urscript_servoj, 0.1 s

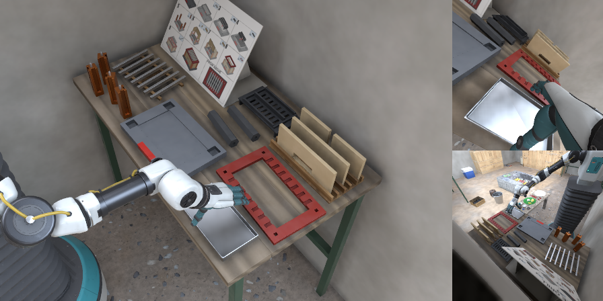R joints 1 54 76 52 -45 4, 424 -609 48, 0 0 -100, 97 -25 0, 96, tips 15 -19 118, 21 115 117, 4 119 115, -13 123 111, -29 119 90. Torso joints 405. Base. Camera -78 -1058 1071, 51 41 -76, 64 -77 0
servoj([0.0179, 0.9419, 1.3184, 0.9163, -0.7853, 0.0659])
rq_move(0)
set_thumb([0.015, -0.019, 0.118])
set_index([0.021, 0.115, 0.117])
set_middle([0.004, 0.119, 0.115])
set_ring([-0.013, 0.123, 0.111])
set_little([-0.029, 0.119, 0.090])
set_torso([0.405])
set_base([0.000, 0.000, 0.0000])

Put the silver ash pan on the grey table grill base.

servoj([0.0247, 0.9326, 1.3077, 0.9085, -0.7804, 0.0570])
set_thumb([0.015, -0.023, 0.116])
set_index([0.021, 0.118, 0.115])
set_middle([0.004, 0.120, 0.115])
set_ring([-0.013, 0.123, 0.112])
set_little([-0.029, 0.120, 0.089])
set_base([0.000, 0.000, -0.0002])
